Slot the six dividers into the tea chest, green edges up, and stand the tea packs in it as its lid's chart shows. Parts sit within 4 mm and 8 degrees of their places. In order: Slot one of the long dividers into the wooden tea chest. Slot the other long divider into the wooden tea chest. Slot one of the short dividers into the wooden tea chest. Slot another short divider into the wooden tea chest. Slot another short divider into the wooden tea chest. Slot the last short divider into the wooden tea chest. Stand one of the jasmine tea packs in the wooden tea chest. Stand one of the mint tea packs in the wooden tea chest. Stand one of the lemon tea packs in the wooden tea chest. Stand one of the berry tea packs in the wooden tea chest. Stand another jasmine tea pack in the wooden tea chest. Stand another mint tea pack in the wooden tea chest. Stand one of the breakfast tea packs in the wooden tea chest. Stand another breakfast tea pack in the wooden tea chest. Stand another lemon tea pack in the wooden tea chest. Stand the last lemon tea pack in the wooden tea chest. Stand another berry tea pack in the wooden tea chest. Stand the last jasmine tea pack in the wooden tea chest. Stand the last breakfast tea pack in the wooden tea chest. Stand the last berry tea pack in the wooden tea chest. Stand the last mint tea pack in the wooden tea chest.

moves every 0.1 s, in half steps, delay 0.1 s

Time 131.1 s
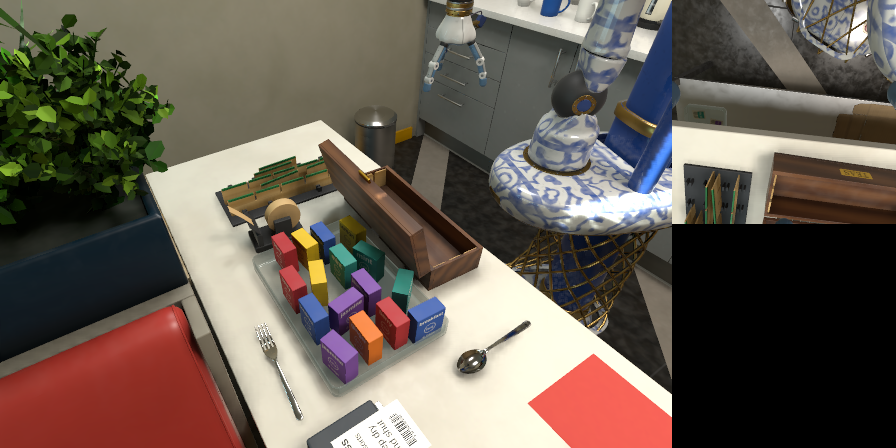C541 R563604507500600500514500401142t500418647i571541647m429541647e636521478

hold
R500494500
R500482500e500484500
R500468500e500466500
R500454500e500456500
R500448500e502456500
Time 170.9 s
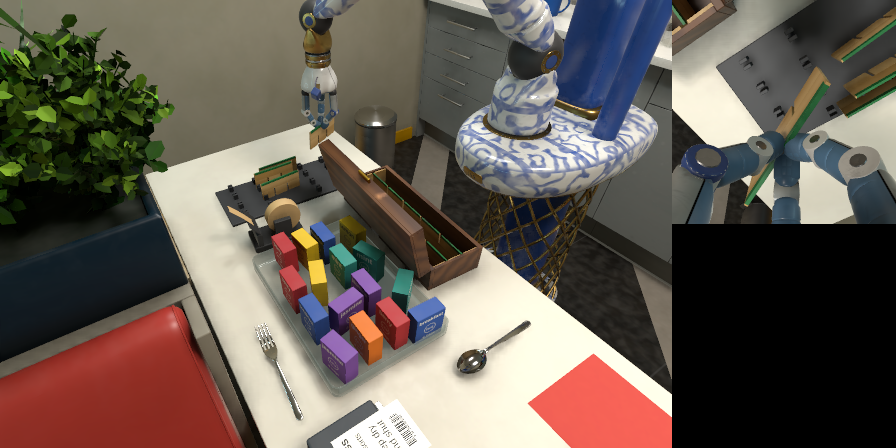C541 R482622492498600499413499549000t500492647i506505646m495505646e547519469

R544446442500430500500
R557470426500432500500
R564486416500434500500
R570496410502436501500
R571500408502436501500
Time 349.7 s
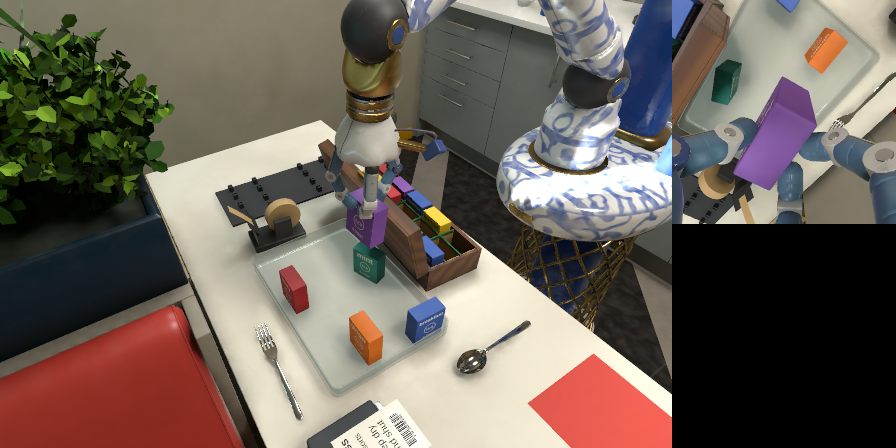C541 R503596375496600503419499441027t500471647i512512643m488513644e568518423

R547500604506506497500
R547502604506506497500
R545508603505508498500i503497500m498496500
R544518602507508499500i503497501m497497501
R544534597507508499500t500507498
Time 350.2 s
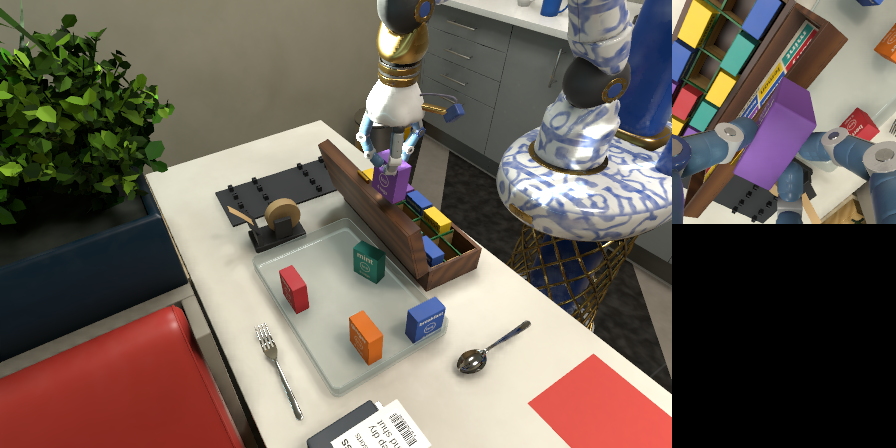C541 R515597403497600507416501446027t500471647i512512643m488513644e584506436

R540550591505508498500i503497501
R535566579505508498500i504497501m496497501
R530580568507508499500t500506498
R525586556507506499500i505497501
R520584544505506498500t500505498m496497500
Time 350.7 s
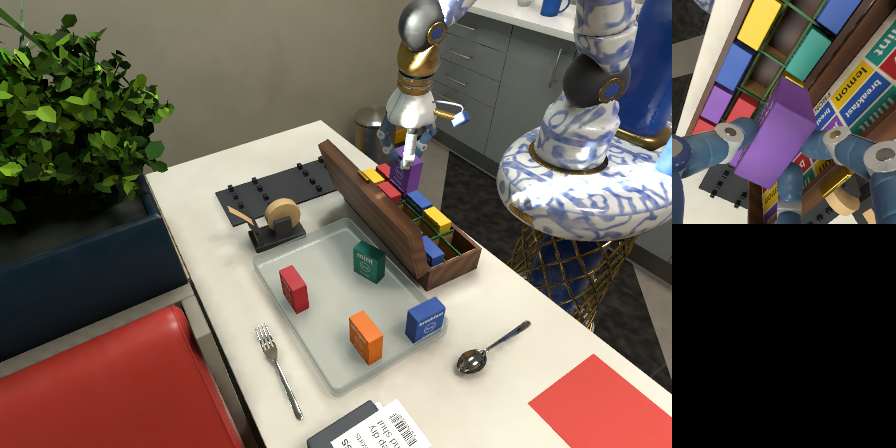C541 R525611425498599512412504452029t500471647i514513644m486513645e590503441

R514566530i503498500m497497500
R508546515502502501500t500506498i501498500m498497500
R503522506t500508498i498496499m501496499
Rt500510497i497494498m503494498
R500500500
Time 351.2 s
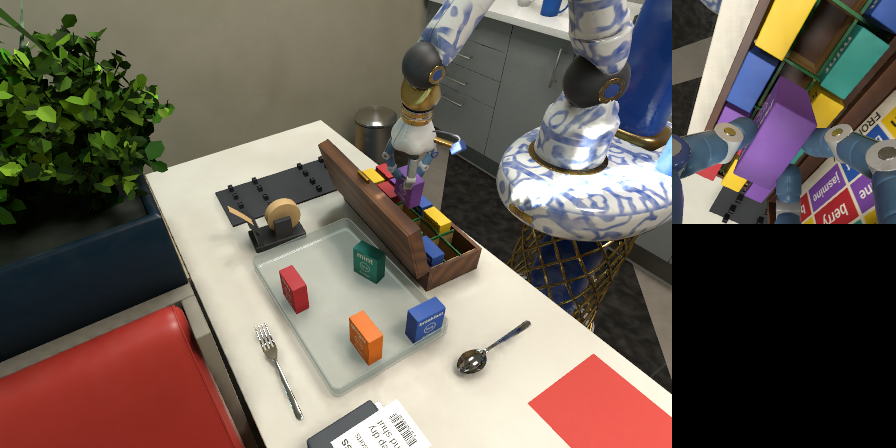C541 R529627432498599515411505455030t500471647i515513645m485513645e583506440

Ri499495499
R500500500t500509497i500495499m501495499
R499504502499500502500t500508497i500496499m500496499
R499512502
R500522500499500502500
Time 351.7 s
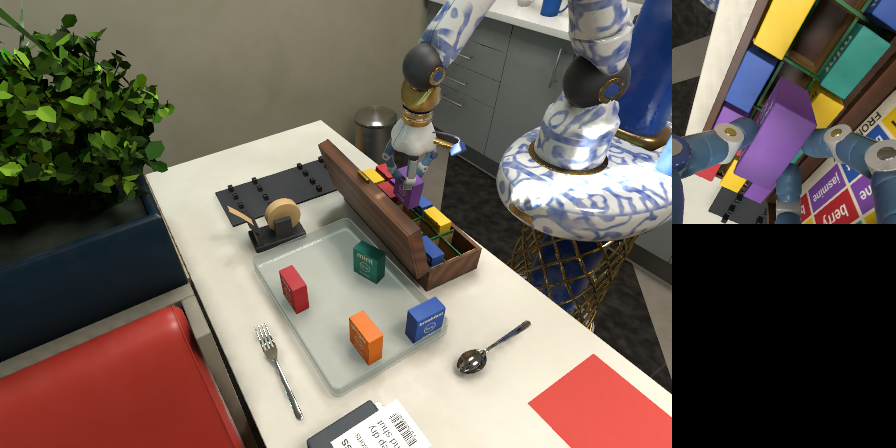C541 R529628432498599515411504455029t500471647i515513644m485513644e583506440

R500532500i500495499
R500530500t500510497i498495499m502495499
R500524500i498494499
R503518495m502494498
R504512493
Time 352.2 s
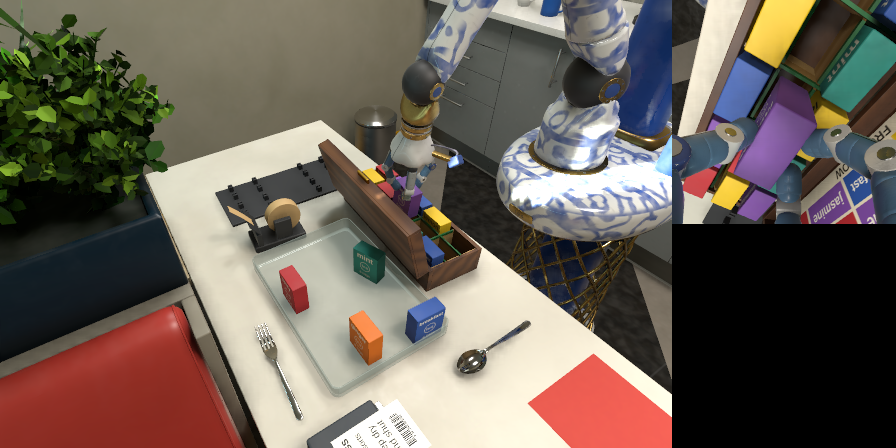C541 R528635432497599514411504455029t500472647i515513644m485513645e579508439

R502510496498500499500t500509497i499495499m501495499
R499510502496500498500i500495499m500495499
R496514507493500496500t500508497i500496499m500496499
R494520508488500496500
R493526510487500495500
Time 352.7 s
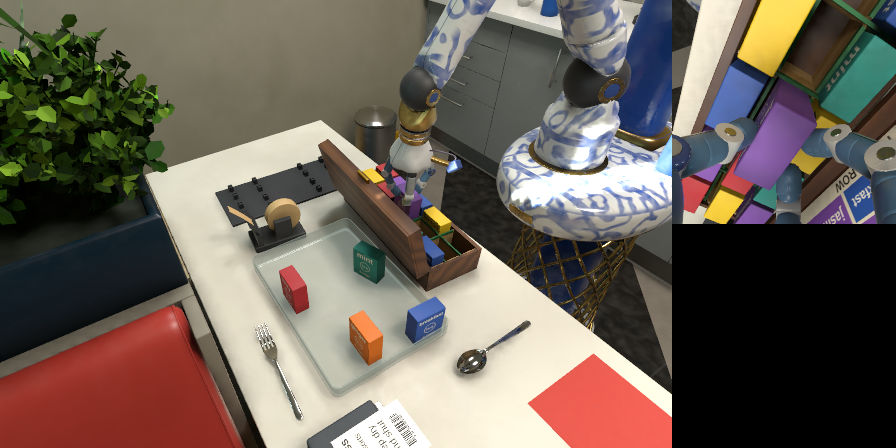C541 R528638432499599511411504455029t500471647i515513645m485513644e576510440

R493526510488500493500t500509497i499495499m501495499
R495520506491500495500i498495498m502495498
R498514504495500497500t500510497
hold
R499502502m502494499
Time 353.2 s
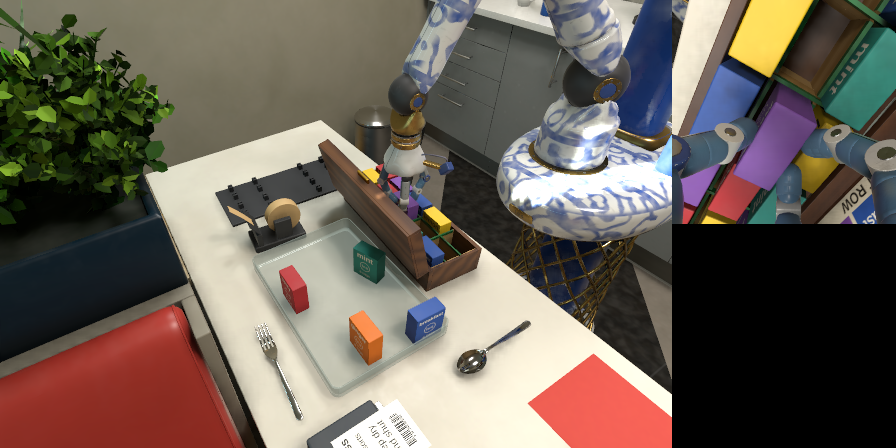C541 R527644434503600503411504455029t500472647i515513644m486513644e569514445

Ri497494498
R500500500
Rt500508498i498496499m502496499
R500498500t500503499i499499499m501499499
R498498499t500499500i501500500m499500500
R498496499t500499500i502501500m498501500
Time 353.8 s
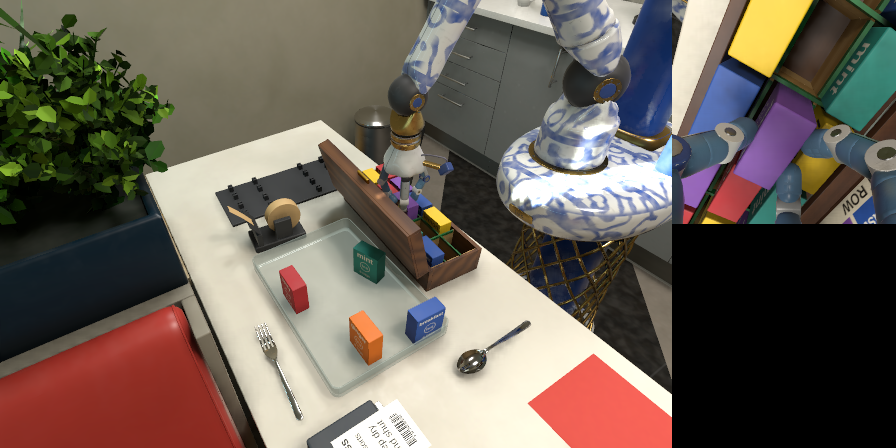C541 R527644434503600503411504455029t500471647i515513644m486513644e569514445

R500492500t500498500i502501500m498501500
R500490500t500498500i503501500m497501500
R500488500t500495500i507503501m492503501e506494510
R500478500t500491500i514505502m486505502
R500464500500498500500t500489499i517507502m483507502
